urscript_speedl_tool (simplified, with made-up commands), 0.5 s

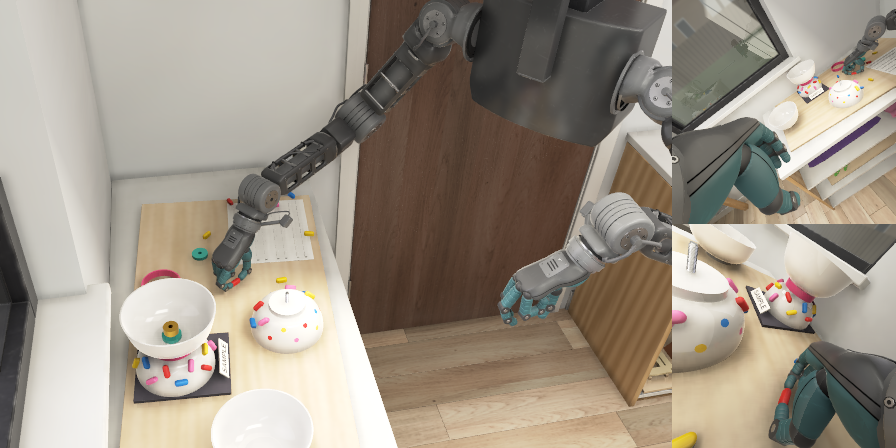R -182 1166 1204, -1 100 -2, -60 -2 -80, 11, tips 17 27 106, 18 64 108, 6 44 71, -10 40 63. L 359 870 852, 0 100 0, 98 0 20, 40, tips 15 -19 125, 23 -74 125, 6 -74 125, -10 -40 66. Base. Camera 1183, 3 63 78, 100 -4 0

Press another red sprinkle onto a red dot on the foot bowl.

right: speedl(in_tool([0.005, -0.002, -0.028, -0.01, -0.02, 0.00]), a=5)
right: rq_move(230)
right: set_thumb([0.000, 0.000, 0.000])
right: set_index([0.000, 0.000, 0.000])
right: set_middle([0.000, 0.000, -0.002])
right: set_ring([0.000, 0.002, -0.003])
left: speedl(in_tool([0.000, 0.000, 0.000, 0.00, 0.00, 0.00]), a=5)
left: rq_move(149)
left: set_thumb([0.000, 0.000, 0.000])
left: set_index([0.000, 0.000, 0.000])
left: set_middle([0.000, 0.000, 0.000])
left: set_ring([0.000, 0.000, 0.000])
set_base([0.000, 0.000, 0.000])
